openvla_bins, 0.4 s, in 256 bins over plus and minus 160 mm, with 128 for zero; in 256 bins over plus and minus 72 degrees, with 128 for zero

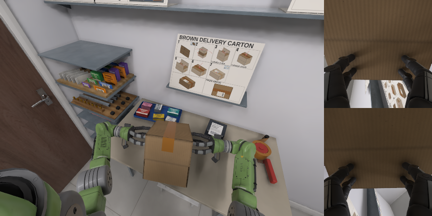R 151 170 662, -99 -11 12, -14 14 -98, 111, tips 18 -63 146, 18 63 146, -18 63 146, -18 -64 146. L -70 146 687, 99 11 -12, 14 -14 98, 107, tips 19 62 147, 18 -61 147, -18 -62 147, -18 59 147. Base. Camera 787, 0 -73 -68

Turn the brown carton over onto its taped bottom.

128 128 128 70 122 135 221 128 128 128 128 128 128 128 128 128 128 129 129 128 128 128 70 122 135 227 128 128 128 128 127 127 128 127 128 128 130 128 128 128 128
